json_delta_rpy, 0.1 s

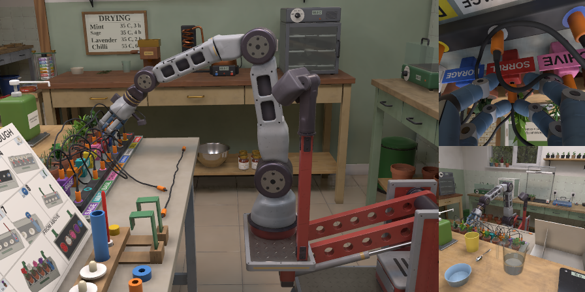R 878 -91 891, 67 -13 -73, 20 98 1, 28, tips 19 -22 147, 18 22 147, -18 9 144, -18 -9 144. Base. Camera 437 1382 1295, 3 -95 -30, -100 -2 -2

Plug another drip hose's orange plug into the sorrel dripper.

{"arm": {"position": {"x": -0.1, "y": 0.6, "z": -3.2}}}
